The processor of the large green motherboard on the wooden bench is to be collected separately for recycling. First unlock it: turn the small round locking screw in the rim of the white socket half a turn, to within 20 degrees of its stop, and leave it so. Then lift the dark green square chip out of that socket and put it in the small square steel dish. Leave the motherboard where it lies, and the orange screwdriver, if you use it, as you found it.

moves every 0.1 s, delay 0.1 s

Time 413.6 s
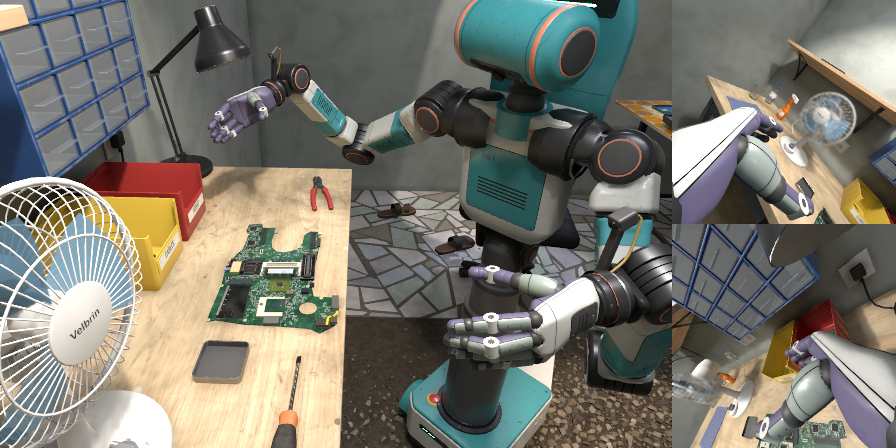C532 R449585484502517401403524503093t515490622i521603619m504605623r487605619l472601598e520630565 L539591350412518545546501589093t515510622i521397619m504395623r487394619l472399598e620655383

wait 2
Ri501500500r500493502l500498501
Ri502500500m501500500r500464501l501481507
Rm502500500r501442485l504457503
Rm502500500r503441464l509440481
Ri501500500r504464462l509453467
Rr503485473
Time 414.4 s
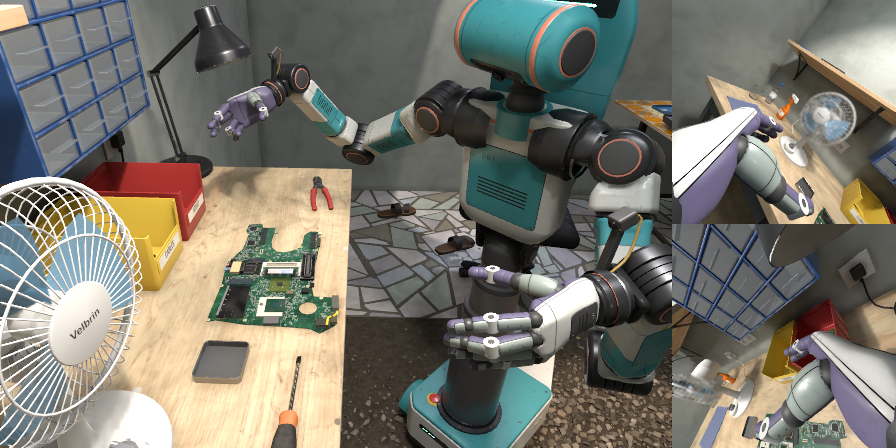C532 R449585484502517401403524503093t515490622i523603619m506605623r489546606l475556601e520630565 L539591350412518545546501589093t515510622i521397619m504395623r487394619l472399598e620655383

Rl502496488
Rr500499494l502499494
R502498494503498501500t500504500i500497501m500496500l501499497 L495501500496502498500t500496500i500503501m500504500r500504500l500502501
R505496485507496504500t500507500i500494502m500493500 L488504500489506495500t500493500i500506502m500507500r500507500l500505503
R508494473512493506500t500510500i500491503m500490500 L479507500482510491500t500490500i500509503m500510500r500510500l500507504
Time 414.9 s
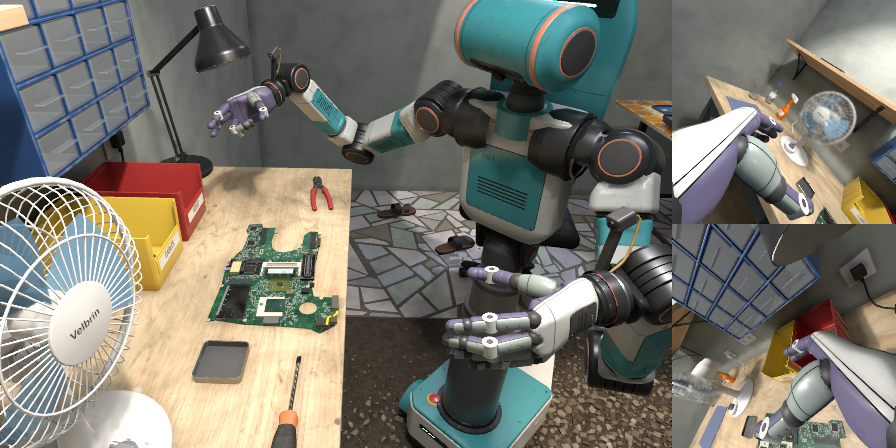C532 R449585484503519402403524502093t515491622i524603619m506604623r491532578l481533571e520629565 L538591350413520545547502588093t515509622i521397619m504396623r487396620l472399599e620654382

R512492464517491508500t500511500i500492502m500489500 L472509500476513487500t500490500i500510503m500511500r500510500l500507503
R513491459519490509500t500511500i500491502m500489500 L468510501473515486500t500489500i500510502m500511500r500510500l501507503
R514491458520489510500t500510500i500491501m500490500 L468511501472515486500t500489500i500511501m500511500r500511500l501507503
R514490459520489510500t500503500i500492501m500495500 L467511502471515486500t500495500i500502500m500501500r500506500
R514490459519490509500m500496500 L467511503471516485500t501484499i500508501m500504500r500505500l500505502e476470480
